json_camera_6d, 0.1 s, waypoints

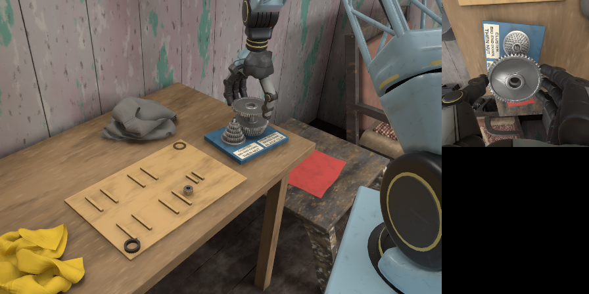R 90 -132 1246, -5 82 57, -67 -45 59, 106, tips 0 -66 176, 30 55 178, 0 63 178, -30 56 178. Camera 1483, 5 -82 -57
{"arm": {"position": [0.090, -0.132, 1.246], "rotation": [-0.739, 0.354, -0.572, -0.672, -0.449, 0.590], "gripper": 0.106, "thumb": [0.000, -0.066, 0.176], "index": [0.030, 0.055, 0.178], "middle": [0.000, 0.063, 0.178], "ring": [-0.030, 0.056, 0.178]}}

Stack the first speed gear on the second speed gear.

{"arm": {"position": [0.096, -0.129, 1.253], "rotation": [-0.754, 0.346, -0.558, -0.655, -0.457, 0.602], "gripper": 0.091, "thumb": [0.000, -0.023, 0.170], "index": [0.030, 0.032, 0.175], "middle": [0.000, 0.038, 0.177], "ring": [-0.030, 0.031, 0.176]}}
